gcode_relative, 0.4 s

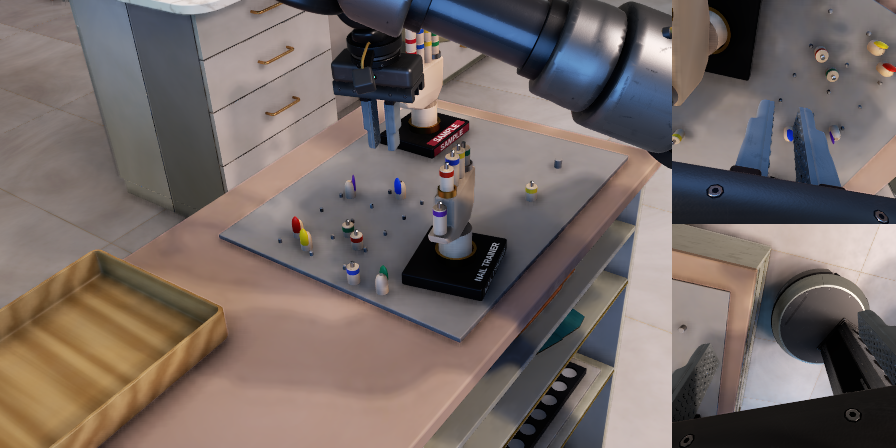R 400 -220 260, 0 0 -100, -68 -73 0, 110. L 488 341 195, 3 -6 -100, 83 56 -1, 17. Camera -331 851 708, 74 -38 -56, -51 -86 -8

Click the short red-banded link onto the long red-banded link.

T2 G91 G1 X25.2 Y27.3 Z-78.8 A2.0 B1.2 C-0.1 S16.5
